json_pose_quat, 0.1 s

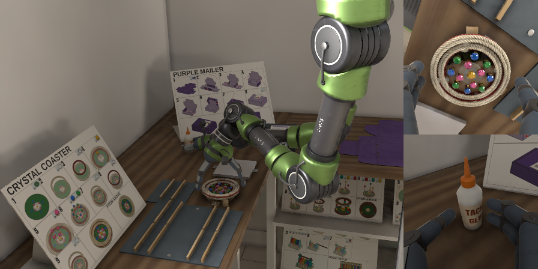R 716 -302 814, 81 -46 -35, -49 -87 1, 44, tips 0 -31 146, 12 31 147, -12 30 147. L 480 -15 827, -1 -1 -100, 86 51 -1, 126, tips 0 74 145, 12 -73 146, -12 -74 146. Base. Camera -30 1235 1546, 38 -84 -38, -92 -39 -5
{"right": {"position": [0.716, -0.302, 0.814], "rotation": [0.150, 0.796, -0.204, 0.550], "gripper": 0.044, "thumb": [0.000, -0.031, 0.146], "index": [0.012, 0.031, 0.147], "middle": [-0.012, 0.030, 0.147]}, "left": {"position": [0.480, -0.015, 0.827], "rotation": [0.003, -0.493, -0.870, 0.006], "gripper": 0.126, "thumb": [0.000, 0.074, 0.145], "index": [0.012, -0.073, 0.146], "middle": [-0.012, -0.074, 0.146]}, "base": [0.000, 0.000, 0.000]}

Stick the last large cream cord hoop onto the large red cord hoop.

{"right": {"position": [0.684, -0.283, 0.839], "gripper": 0.059, "thumb": [0.000, -0.038, 0.145], "index": [0.012, 0.038, 0.147], "middle": [-0.012, 0.038, 0.147]}, "left": {"position": [0.474, -0.003, 0.849], "thumb": [0.000, 0.075, 0.145], "index": [0.012, -0.074, 0.147]}}
